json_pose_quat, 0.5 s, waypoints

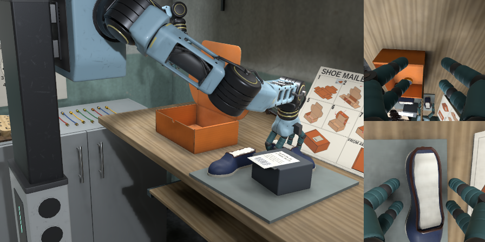R 580 -261 908, 24 20 -95, 97 -2 24, 66, tips 19 -41 131, 19 41 131, -19 41 131, -19 -40 131. L 568 298 1088, -6 -31 -95, 100 -1 -6, 44, tips 19 30 131, 19 -30 131, -19 -30 131, -19 30 131. Base. Camera -339 -1060 1376, 53 79 -31, 83 -55 1
{"right": {"position": [0.580, -0.261, 0.908], "rotation": [0.013, 0.697, 0.699, 0.158], "gripper": 0.066, "thumb": [0.019, -0.041, 0.131], "index": [0.019, 0.041, 0.131], "middle": [-0.019, 0.041, 0.131], "ring": [-0.019, -0.040, 0.131]}, "left": {"position": [0.568, 0.298, 1.088], "rotation": [0.089, 0.697, 0.699, -0.134], "gripper": 0.044, "thumb": [0.019, 0.030, 0.131], "index": [0.019, -0.030, 0.131], "middle": [-0.019, -0.030, 0.131], "ring": [-0.019, 0.030, 0.131]}, "base": [0.000, 0.000, 0.000]}

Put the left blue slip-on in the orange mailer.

{"right": {"gripper": 0.030, "thumb": [0.018, -0.021, 0.131], "index": [0.019, 0.021, 0.131], "middle": [-0.019, 0.021, 0.131], "ring": [-0.019, -0.021, 0.131]}, "left": {"position": [0.568, 0.297, 1.089], "ring": [-0.019, 0.031, 0.131]}}
